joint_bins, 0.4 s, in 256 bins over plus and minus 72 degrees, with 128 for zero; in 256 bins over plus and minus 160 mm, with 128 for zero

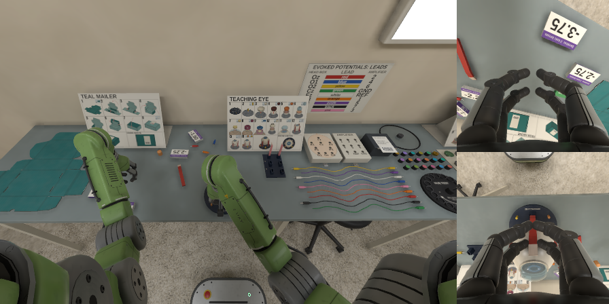R joints -37 -25 72 72 117 143 68, 411 24 153, 17 0 -99, -1 100 0, 0, tips 19 -7 146, 18 7 146, -18 14 146, -18 -14 146. L joints 28 13 31 74 125 143 26, 521 431 126, 12 4 -99, -35 94 0, 9, tips 18 12 147, 18 -13 147, -18 -13 147, -18 12 147. Torso joints 802. Base. Head 0 50. Camera 110 2 784, 64 0 -77, 0 -100 0

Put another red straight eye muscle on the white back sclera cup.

128 129 125 129 130 126 130 0 128 128 128 128 128 128 128 128 128 128 128 128 128 128 128 128 128 128 128 19 128 128 128 128 128 128 128 128 128 128 128 128 128 128 128 128 128 128
